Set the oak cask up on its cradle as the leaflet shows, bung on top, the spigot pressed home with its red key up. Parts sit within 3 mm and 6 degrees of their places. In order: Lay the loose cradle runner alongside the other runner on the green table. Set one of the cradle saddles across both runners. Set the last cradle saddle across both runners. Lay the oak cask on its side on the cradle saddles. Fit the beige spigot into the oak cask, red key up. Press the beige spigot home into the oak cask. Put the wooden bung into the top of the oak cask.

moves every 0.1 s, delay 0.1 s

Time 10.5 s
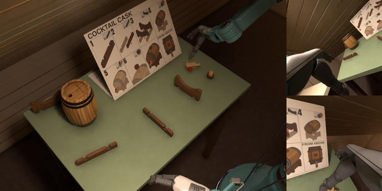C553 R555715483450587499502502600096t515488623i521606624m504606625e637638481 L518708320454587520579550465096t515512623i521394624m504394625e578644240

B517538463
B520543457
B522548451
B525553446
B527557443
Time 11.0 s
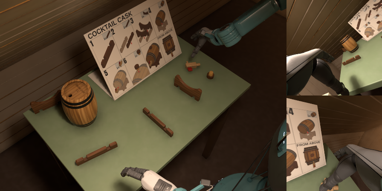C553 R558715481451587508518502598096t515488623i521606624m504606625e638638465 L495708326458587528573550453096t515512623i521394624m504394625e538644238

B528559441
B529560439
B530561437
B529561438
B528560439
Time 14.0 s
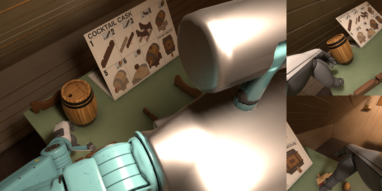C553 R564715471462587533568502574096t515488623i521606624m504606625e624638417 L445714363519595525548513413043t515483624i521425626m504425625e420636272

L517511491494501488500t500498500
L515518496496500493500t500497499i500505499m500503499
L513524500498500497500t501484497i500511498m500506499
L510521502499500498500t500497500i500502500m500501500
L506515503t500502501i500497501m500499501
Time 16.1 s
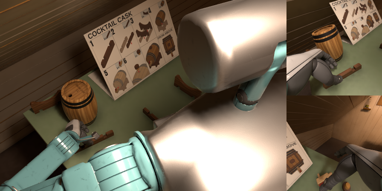C553 R564715471462587533568502574096t515488623i521606624m504606625e624638417 L452726373533593517549498413035t515478625i521428626m504427626e423652281

hold
hold
L502507501t500493500i500506500m500506500
L505513503t500489500m500512500
L506516503t500494500i500507500
L506516503t500495500i500507500m500506500
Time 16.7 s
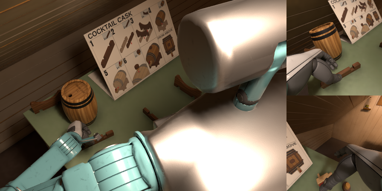C553 R564715471462587533568502574096t515488623i521606624m504606625e624638417 L453730374533593517549498413020t515470625i521434626m504437626e424656282

L505516502t500498499i500504499m500501499
L505514502t500492498i500506498m500502499
L503508502t500499500i500502500m500501500
Lt500495499i500504500m500503500
Lt501491497i500507498m500504499
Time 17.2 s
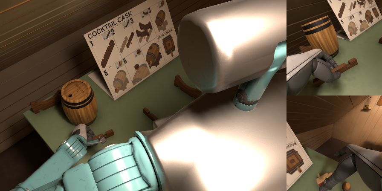C553 R564715471462587533568502574096t515488623i521606624m504606625e624638417 L455736375533593517549498413011t515466624i521440625m504440625e427661283

Lt501486496i499510497m500506498
Lt501487496
hold
Li500510497m500505498
hold
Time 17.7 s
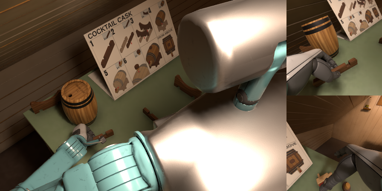C553 R564715471462587533568502574096t515488623i521606624m504606625e624638417 L455735375533593517549499413007t515464624i521442625m504442625e427660283

Lt501487496
hold
L500499500
L500491499e495492501
L501482500500501499500
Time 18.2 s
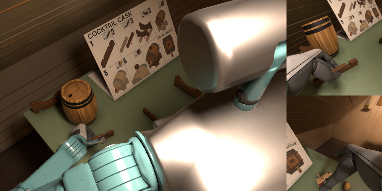C553 R564715471462587533568502574096t515488623i521606624m504606625e624638417 L455734375533593517549499413007t515464624i521443625m504442625e426659283

L507475504500504499500
L515473508500508500500
L525482513500513500500
L533493516500517500500
L537498518500519500500
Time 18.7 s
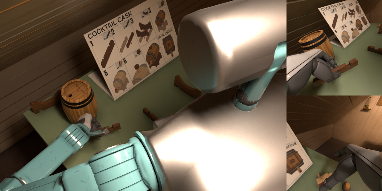C553 R564715471462587533568502574096t515488623i521606624m504606625e624638417 L465724379536593511533498405007t515464624i521443625m504442625e424657289

L537499519500519500500
L537499519500519500500
L537499519500519500500
L536499518500519499500e506503537
L536499518500519499500e508501539
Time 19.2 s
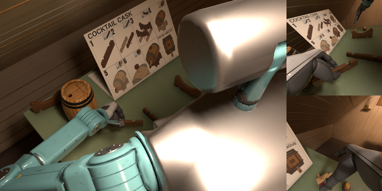C553 R564715471462587533568502574096t515488623i521606624m504606625e624638417 L485724389538593497498498400007t515464624i521443625m504442625e427662307

L537499519500519500500e510501540
L538499519500518500500e513501541
L537499518500518500500
L537499518500519500500
L537499518500519500500
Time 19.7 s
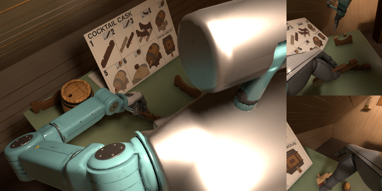C553 R564715471462587533568502574096t515488623i521606624m504606625e624638417 L505724398534593484464498407007t515464624i521443625m504442625e434662329

L537499519501519500500
L537499519501519500500
L537499518500518500500
L534499516500517500500
L529501514501514499500
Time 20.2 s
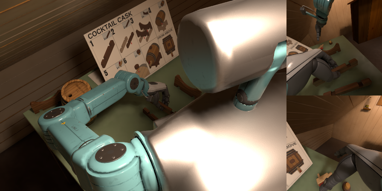C553 R564715471462587533568502574096t515488623i521606624m504606625e624638417 L524723407527593474434498425007t515464624i521443625m504442625e451662348

L520509510501510499500
L513517506500507500500
L506519503
L502517501
L499511500
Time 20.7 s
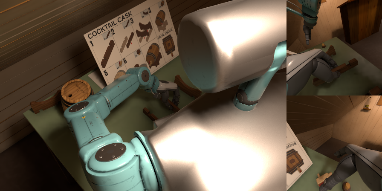C553 R564715471462587533568502574096t515488623i521606624m504606625e624638417 L531731410525592471426498432007t515464624i521443625m504442625e462666352

hold
L500501500
hold
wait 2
L500504499501499499500
L499507499501498498500
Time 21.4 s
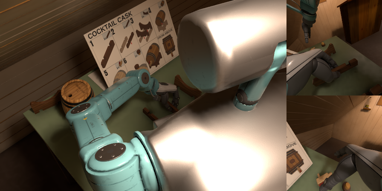C553 R564715471462587533568502574096t515488623i521606624m504606625e624638417 L531732410525592471427499432007t515464624i521443625m504442625e463667351

L499508499501498497500
L499506500
L499506500
L500504500
hold
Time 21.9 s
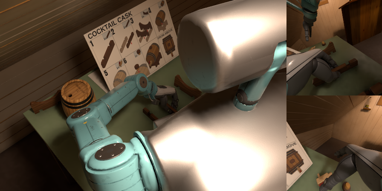C553 R564715471462587533568502574096t515488623i521606624m504606625e624638417 L530736410529592473428502431007t515464624i521443625m504442625e463669350

L500501500
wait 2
L500502500t500493498i499505498m500502499
Lt500499500i500500501m500501500
Lt500501500i500499500m500499500
L500500500t500502500i500498500m500498500
L499492501t500502500i500498499m500497500e494494502
L496482501t500499500i500501500m500501500e488489502
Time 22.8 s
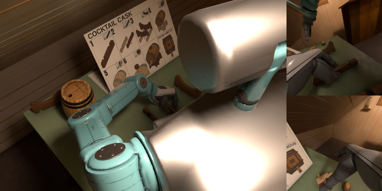C553 R564715471462587533568502574096t515488623i521606624m504606625e624638417 L530736410528592473428502431011t515467624i521441626m504440625e463669350

L492470498500499500500t500504500i500495500m500495500e478486499
L487464492500497500500t500510500i500489500m500490500e469483494
L481463480500495500500t500511500i500488500m500488500
L476465470500494500500
L475467465499493499500t500504500i500496500
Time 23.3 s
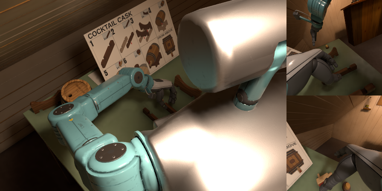C553 R564715471462587533568502574096t515488623i521606624m504606625e624638417 L523719405529592475432502427031t515476624i521430625m504430625e445660344

L475467464499493499500t500502500
L475467464499493500500
L474467464499493500500
L471468466499492500500
L466471469499490500500
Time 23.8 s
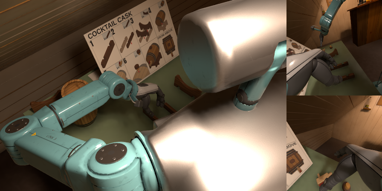C553 R564715471462587533568502574096t515488623i521606624m504606625e624638417 L510701386533592479443502418036t515478624i521428625m504428625e426650324

L460476474499488500500e475475452
L454481480499487500500e480474451
L450487487499486500500e486476452
L447492493499485500500
L446496497499484500500
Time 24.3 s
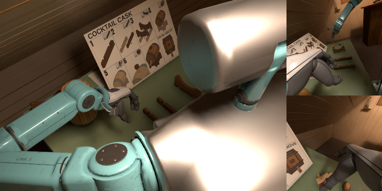C553 R564715471462587533568502574096t515488623i521606624m504606625e624638417 L486691375537592487464501407036t515478624i521428625m504428625e416638299

L445499500499484500500
L445500500499484500500
L445500500499483501500
L445501500499483501500
L446501501500484500500
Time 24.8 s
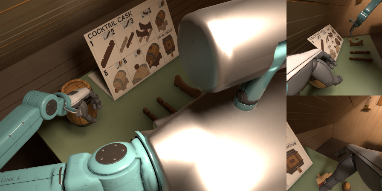C553 R564715471462587533568502574096t515488623i521606624m504606625e624638417 L457690375539592497494500400036t515478624i521428625m504428625e416631283

L446503502500484500500
L446505505499484501500
L448508511499484501500
L452512518500485501500
L457517526500487501500
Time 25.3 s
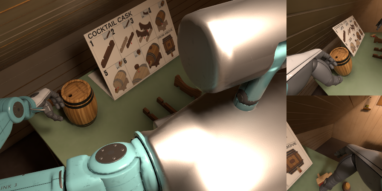C553 R564715471462587533568502574096t515488623i521606624m504606625e624638417 L428693379538592508524499403036t515478624i521428625m504428625e417631282

L463520532500488501500e497514533
L468522537500490501500
L472523540500491501500
L474525541499491501500
L475525541500492501500
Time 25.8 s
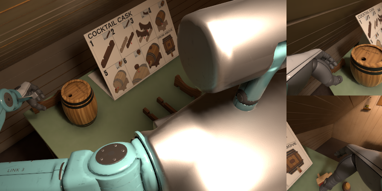C553 R564715471462587533568502574096t515488623i521606624m504606625e624638417 L410704397536592515542498409036t515478624i521428625m504428625e417640303

L478523537500493501500
L483523531500494501500
L492525524500495501500
L501528516
L506524510
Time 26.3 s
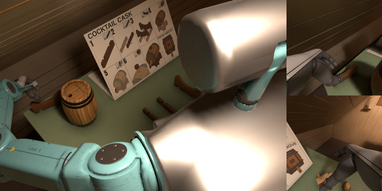C553 R564715471462587533568502574096t515488623i521606624m504606625e624638417 L401717413534592518552498415036t515478624i521428625m504428625e425650322

L506518505
L504510503
L502505501
hold
hold
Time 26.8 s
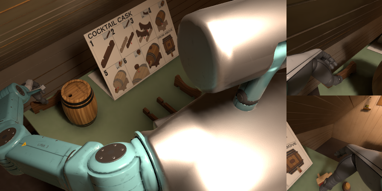C553 R564715471462587533568502574096t515488623i521606624m504606625e624638417 L403723415533593518552498415036t515478624i521428625m504428625e427653325

hold
L502506501t500494500i500506500m500505500
L504513503t500489500i500511500m500511500
L506516504t500497500i500502500m500501500
L506515504t501492498i500505498m501502499
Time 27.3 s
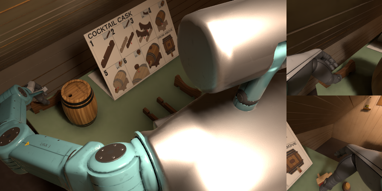C553 R564715471462587533568502574096t515488623i521606624m504606625e624638417 L405728416533593518552498415021t515471624i521435626m504435625e429656327

L506514503t500498500i500504500m500503500
L505513503i500504500m500505500
L503508502t500499501i500502501
Lt500501500i500501500m500501500
Lt500494498i500505498m500502499
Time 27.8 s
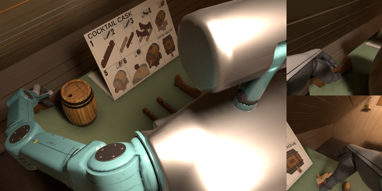C553 R564715471462587533568502574096t515488623i521606624m504606625e624638417 L406733418533593518552498415016t515469624i521438625m504437625e433659330

Lt500499500i500502500m500502500
Lt500497500i500504500m500504500
Lt500504501i500497501m500504501
Lm500504500
Lm500505500
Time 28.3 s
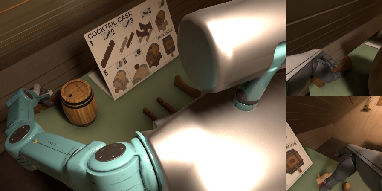C553 R564715471462587533568502574096t515488623i521606624m504606625e624638417 L407733418533593518552498415013t515469624i521439625m504442625e433659330

Lm500505500
Lm500505500
Lt500496499i500502499m500501499
Lt501490497i500506498m500501498
Lt501484495i499509497m501503497
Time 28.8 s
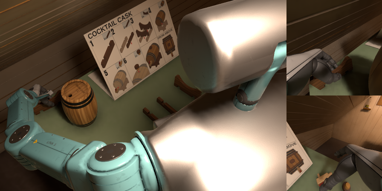C553 R564715471462587533568502574096t515488623i521606624m504606625e624638417 L407733418533593518552498415011t516468624i521440625m504445625e433659330

Lt501486496i499508498
Li499507498m501506497
Lt500489497
Li500507497
hold
